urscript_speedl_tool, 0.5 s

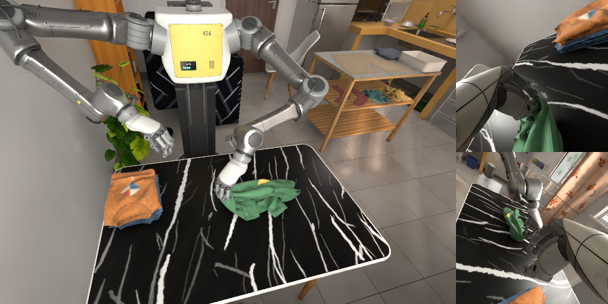R -211 517 570, 19 98 -7, 92 -20 -33, 29, tips 15 28 134, 25 74 135, 6 74 135, -11 75 132. L 14 649 483, -3 100 -4, 59 5 81, 0, tips 19 -53 130, 28 -64 137, 5 -57 135, -11 -52 132. Base. Camera 1461, 3 67 74, 100 -4 0

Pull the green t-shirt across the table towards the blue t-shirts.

speedl(in_tool([-0.003, -0.010, 0.002, 0.04, 0.00, 0.02]), a=5) # right
rq_move(183) # right
set_thumb([0.000, 0.000, 0.000]) # right
set_index([0.000, 0.000, 0.000]) # right
set_middle([0.000, 0.000, 0.000]) # right
set_ring([0.000, 0.000, 0.000]) # right
speedl(in_tool([0.033, -0.030, 0.046, -0.09, 0.00, 0.00]), a=5) # left
rq_move(255) # left
set_thumb([0.000, 0.000, 0.000]) # left
set_index([0.000, 0.000, 0.000]) # left
set_middle([0.000, 0.000, 0.000]) # left
set_ring([0.000, 0.000, 0.000]) # left
set_base([0.000, 0.000, 0.000])
